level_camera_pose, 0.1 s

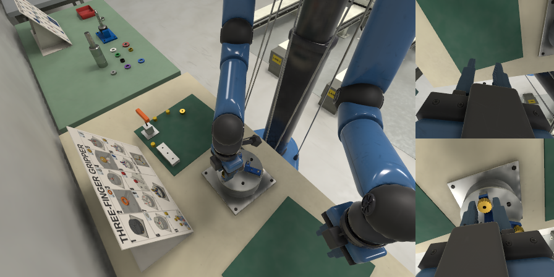R 28 633 312, 0 100 0, -51 0 86, 30. L 246 540 90, 0 100 0, -26 0 97, 35. Base. Camera 763, -4 82 57, 100 5 0
R507658328500600500449500586030 L562635273500600500474500597035 B500500500

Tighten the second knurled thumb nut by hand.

R507658328500600500416500554030
